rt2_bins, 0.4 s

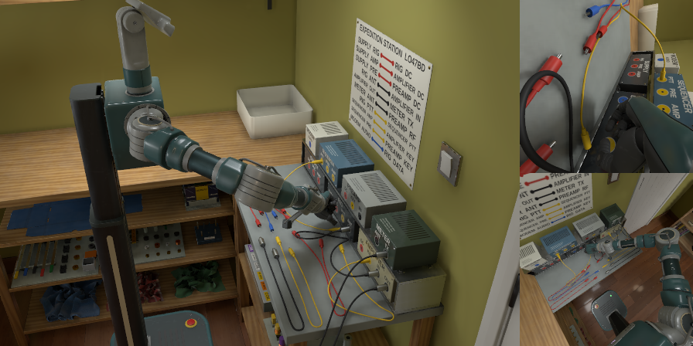R 616 -131 41, 69 -9 -71, 5 100 -7, 4, tips 17 33 106, 18 60 107, 6 44 74, -10 40 66, -22 39 60. Base. Camera 72 -1411 1031, 19 84 -51, 97 -23 -1

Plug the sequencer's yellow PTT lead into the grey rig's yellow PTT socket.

0 121 122 122 140 125 56 228 128 128 127 128 128 128 128 128 128 128 128 128 128 128 128 128 128 128
